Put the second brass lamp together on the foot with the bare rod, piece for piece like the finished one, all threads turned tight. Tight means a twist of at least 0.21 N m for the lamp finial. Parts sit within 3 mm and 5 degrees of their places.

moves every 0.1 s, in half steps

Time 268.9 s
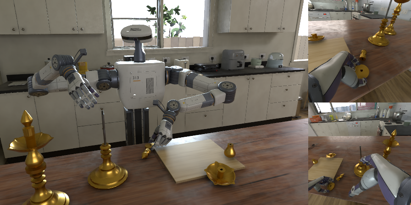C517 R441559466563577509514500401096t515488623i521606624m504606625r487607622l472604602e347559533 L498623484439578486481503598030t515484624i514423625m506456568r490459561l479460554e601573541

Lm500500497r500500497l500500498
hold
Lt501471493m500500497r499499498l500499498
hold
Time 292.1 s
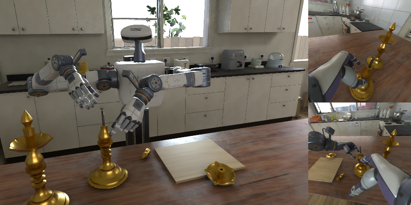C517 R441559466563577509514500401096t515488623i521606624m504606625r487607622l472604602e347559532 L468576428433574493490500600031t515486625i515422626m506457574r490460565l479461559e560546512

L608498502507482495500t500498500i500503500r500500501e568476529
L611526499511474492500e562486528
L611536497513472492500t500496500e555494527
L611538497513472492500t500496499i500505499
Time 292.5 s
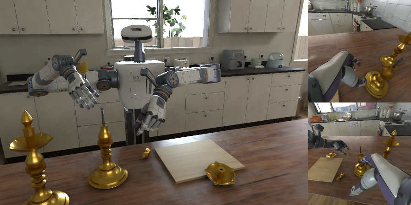C517 R441559466563577509514500401096t515488623i521606624m504606625r487607622l472604602e347559532 L490578428438577488475495597028t515484625i515424626m506457574r490460566l479461559e572543518

L611540497513472492500t501485498i501516497m500500498r500500498l500500498
L609540497512472490500t500496499i500504499m499500500r500500499l501500500
L609540497512470490500t500502501i500495501m500500501r500500501l500500501e537496524
L611540497512470490500r500500501
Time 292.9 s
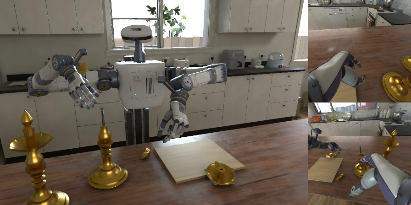C517 R441559466563577509514500401096t515488623i521606624m504606625r487607622l472604602e347559532 L513586427446582483456489589019t515477624i516431625m506457574r490460566l479461559e581544522

L609538497511472492500
L609538497511472492500
L611540497513472492500e523504516
L611540495512472490500e519504515
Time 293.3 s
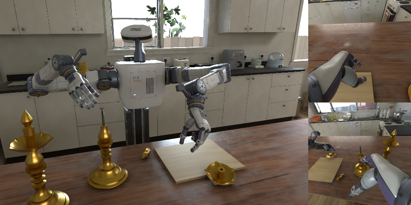C517 R441559466563577509514500401096t515488623i521606624m504606625r487607622l472604602e347559532 L535594427454586480439485578025t515481625i515425626m506457574r490460566l479461560e587545526

L609538495510472490500e517504513
L607538496510472490500e512506508
L603536496511472492500
L589532497511476492500
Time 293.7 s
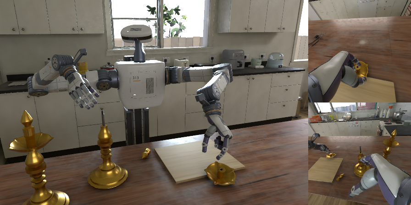C517 R441559466563577509514500401096t515488623i521606624m504606625r487607622l472604602e347559532 L557602426463590479424484563025t515481625i515425626m506457574r490460566l479461560e590546528

L567524499507482495500
L542514499503488495500
L518508499502494498500
L504502499
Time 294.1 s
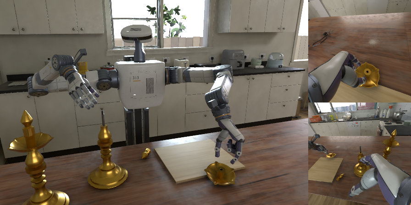C517 R441559466563577509514500401096t515488623i521606624m504606625r487607622l472604602e347559532 L567605426467592479418484555025t515481625i515425626m506457574r490460566l479461560e590548528

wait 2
L500500500
hold
L497510496
L492526491
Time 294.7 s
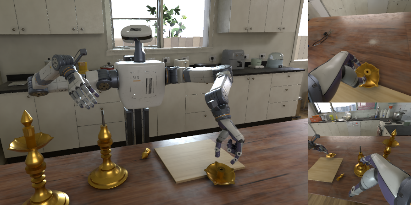C517 R441559466563577509514500401096t515488623i521606624m504606625r487607622l472604602e347559532 L566606426468592479418484555025t515481625i515425626m506457574r490460566l479461560e590548528

L488538490t500498500i499502500
L486540488
L488538490i500502500
L488534492e486512488
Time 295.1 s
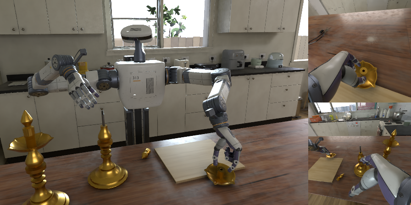C517 R441559466563577509514500401096t515488623i521606624m504606625r487607622l472604602e347559532 L564613423467592479418484556022t515479625i515427626m506457574r490460566l479461560e587552526

L491524495
L493512497
hold
hold
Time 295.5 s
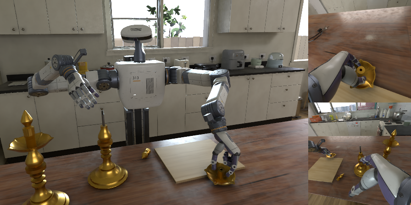C517 R441559466563577509514500401096t515488623i521606624m504606625r487607622l472604602e347559532 L563616423468592479418484555022t515479625i515427626m506457574r490460566l479461560e586553524

Lt500494500i500506500
hold
Lt500494500i500506500
Lt500494500i500506500
